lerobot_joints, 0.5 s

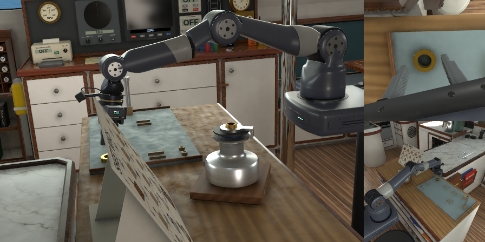R joints -8 81 17 1 71 -9, 776 102 918, 17 5 -98, 27 -96 0, 59. Torso joints 581. Base. Camera 770 1362 1368, -16 -94 -30, -98 19 -6
{"j1.pos": -7.7, "j2.pos": 81.4, "j3.pos": 17.4, "j4.pos": 1.5, "j5.pos": 71.1, "j6.pos": -8.5, "grip.pos": 54, "t1.pos": 581.0, "forward.pos": 0.0, "left.pos": 0.0, "turn_left.pos": 0.0}

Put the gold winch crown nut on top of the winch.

{"j1.pos": -7.7, "j2.pos": 84.6, "j3.pos": 16.3, "j4.pos": 1.5, "j5.pos": 69.0, "j6.pos": -8.5, "grip.pos": 54, "t1.pos": 581.0, "forward.pos": 0.0, "left.pos": 0.1, "turn_left.pos": 0.0}
